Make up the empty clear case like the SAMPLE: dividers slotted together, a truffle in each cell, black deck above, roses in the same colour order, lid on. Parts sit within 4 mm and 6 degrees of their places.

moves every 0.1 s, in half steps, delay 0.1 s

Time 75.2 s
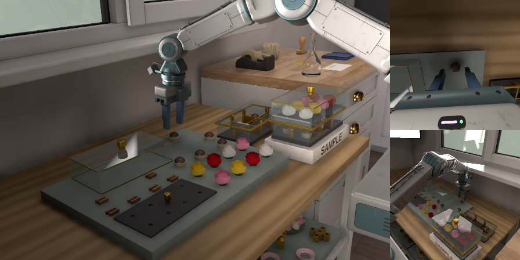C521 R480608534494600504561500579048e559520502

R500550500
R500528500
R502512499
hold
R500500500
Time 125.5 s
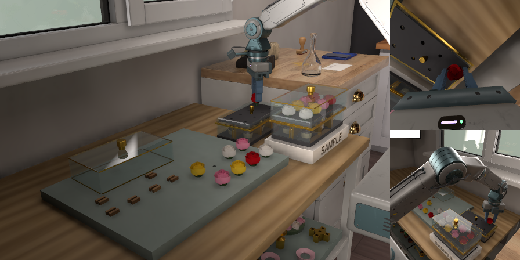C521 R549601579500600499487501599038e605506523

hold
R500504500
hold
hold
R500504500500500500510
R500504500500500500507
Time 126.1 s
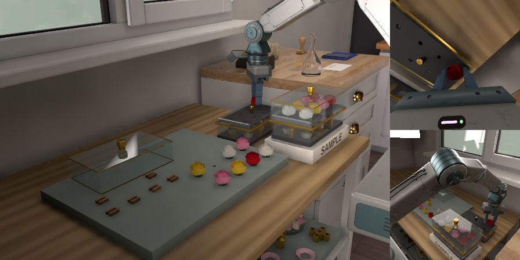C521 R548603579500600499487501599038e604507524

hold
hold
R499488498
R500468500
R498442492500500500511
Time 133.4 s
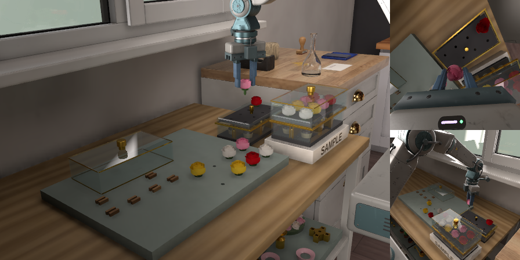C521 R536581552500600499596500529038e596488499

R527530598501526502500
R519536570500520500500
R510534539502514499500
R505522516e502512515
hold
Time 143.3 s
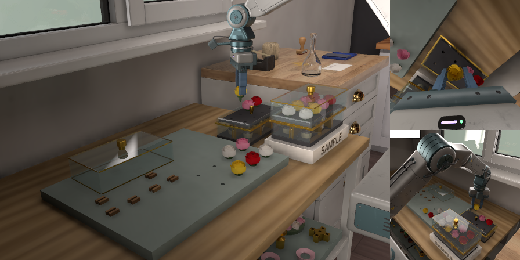C521 R533589558500600500487500599038e600497513

R500536500
R500550500
R500548500
R500540500
R500530500
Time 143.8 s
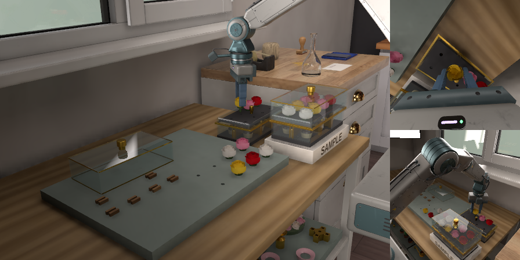C521 R533600558500600499487501599038e598501516

R500522500
R500518500
R500512500
hold
hold
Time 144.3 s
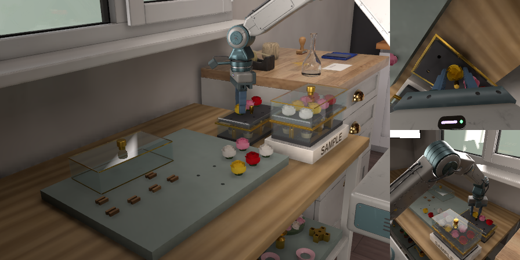C521 R533603558500600500487500599038e597503517

R500502500500500500510
R500502500500500500507
hold
hold
R500488500
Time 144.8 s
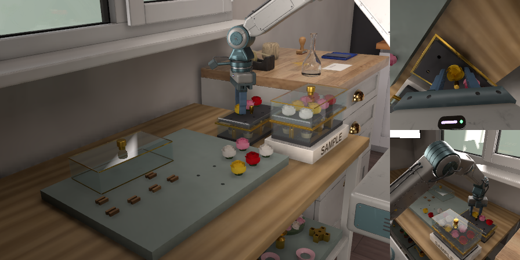C521 R533604558500600500487500599045e597503517

R500468500
R498442489500500500511
R494420471
R486420443
R480440416
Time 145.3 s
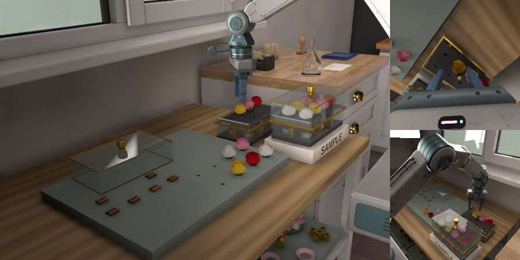C521 R531589552500600500487500599056e599495510

R475464398
R473480390e497466453
R474490387e495472456
R475498389e490476457
R474508387e485482460
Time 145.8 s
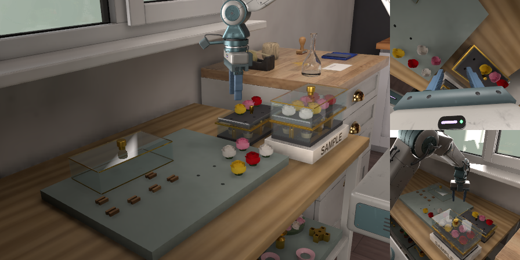C521 R525584524500600500487500599056e598486497

R474518387
R475536398
R478556410
R486566434
R492560463
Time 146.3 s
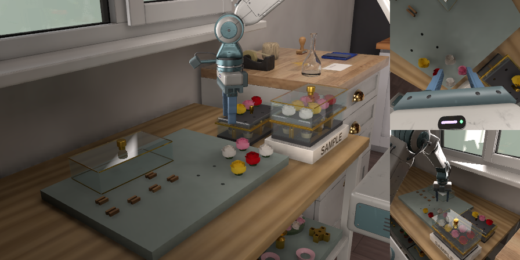C521 R519595500500600500487500599056e590486491

R499542487
hold
hold
R500498500
hold
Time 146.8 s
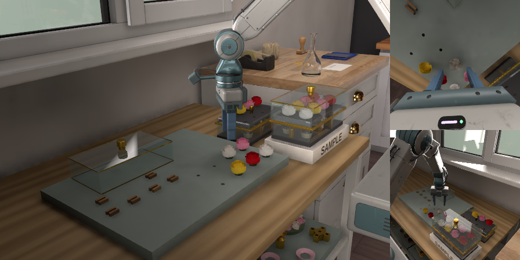C521 R519600498500600500487500599056e587488492

hold
R501514502
R502532503
R502554503
R501564502
R501552502
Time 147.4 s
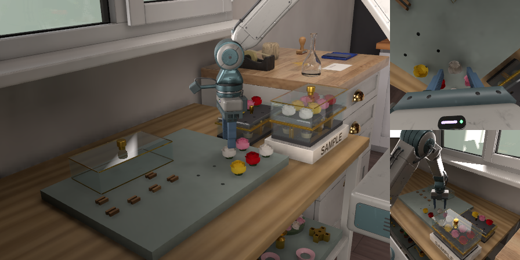C521 R519610498500600500487500599056e583492494

R500530500
R502510499
R500504500
hold
R500500500500500500478
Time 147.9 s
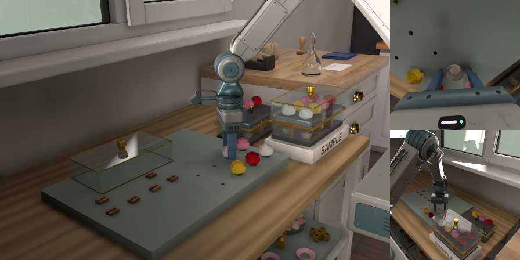C521 R519614498500600500487500599056e581494495

hold
hold
hold
R500496500
R501484502500500500495
R501466502
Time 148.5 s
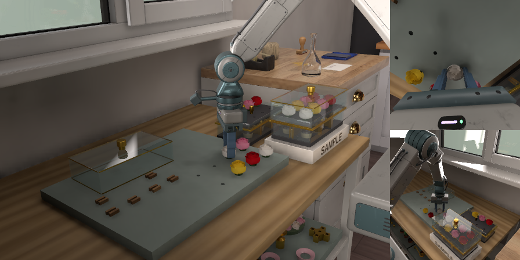C521 R519613498500600500487500599038e581493495

R499436503
R500410507
R503398520e550466486
R506400536
R507414561
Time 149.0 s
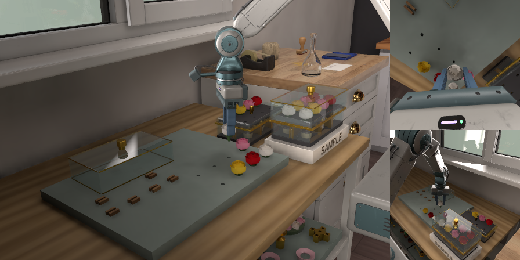C521 R519593501500600500487500599037e592485491

R508430579
R513456598
R513478607
R514496611
R514506611
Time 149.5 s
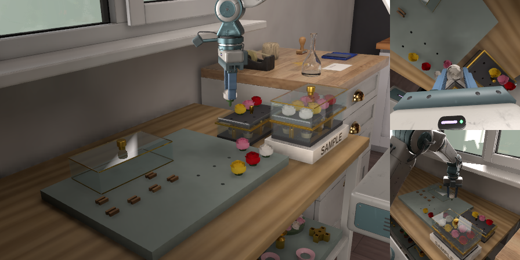C521 R522580524500600499487501599037e597487498

R513520607
R510532597
R508540568
R505538535
R502524511
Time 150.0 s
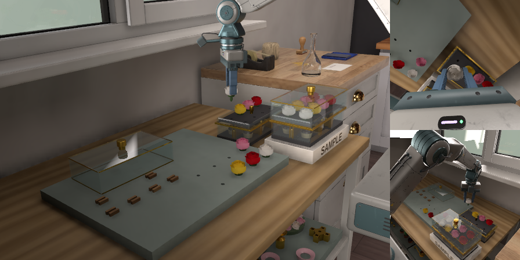C521 R525586547500600499487501599037e596495508

hold
hold
hold
hold
R499518498
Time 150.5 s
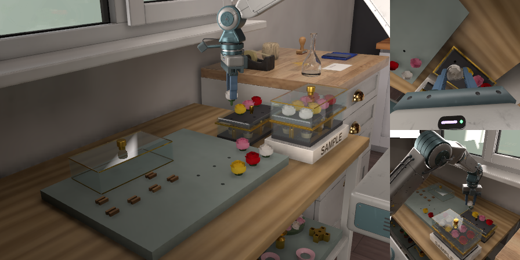C521 R525589548500600500487500599037e595496509

R499536498
R500548500e494520518
R500548500
R500540500
R499530498
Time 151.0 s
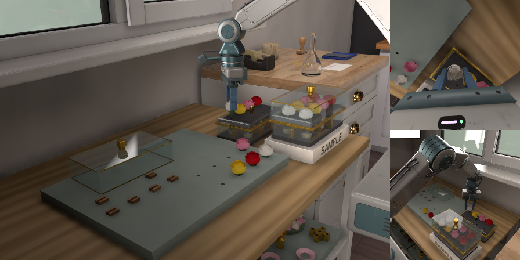C521 R525599548500600499487501599037e594500512

R500522500
R500520500
R500512500
hold
hold
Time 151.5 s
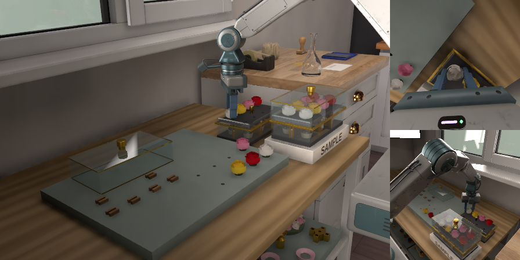C521 R525603548500600500487500599037e592502514

R500500500500500500510
R500500500500500500508
hold
hold
R500490500
R500470500
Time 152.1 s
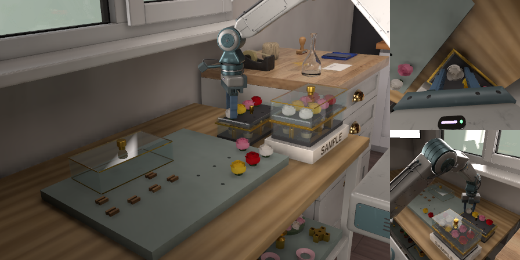C521 R525603548500600500487500599045e592502514

R503442489500500500511
R506420471
R507420442
R511440414
R513464394
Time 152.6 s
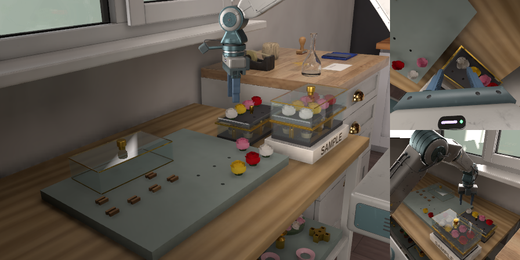C521 R526586537500600500487500599056e598490503

R516480387
R515490386
R515498386
R515508386
R515518386e508478455
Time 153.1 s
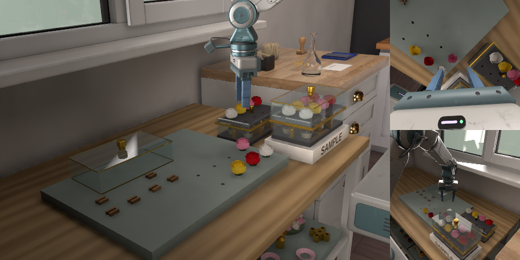C521 R530584510500600500487500599056e601481489

R514534393e498488471
R513556406
R508566432
R504560465
R502540487
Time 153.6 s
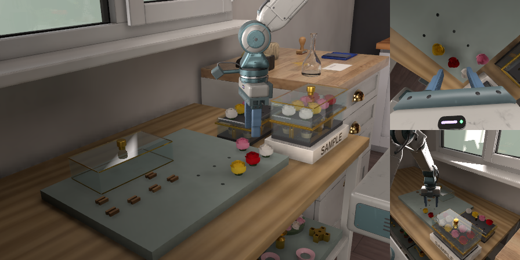C521 R533598486500600500487500599056e597480483

R502518496
R500504500
hold
hold
hold
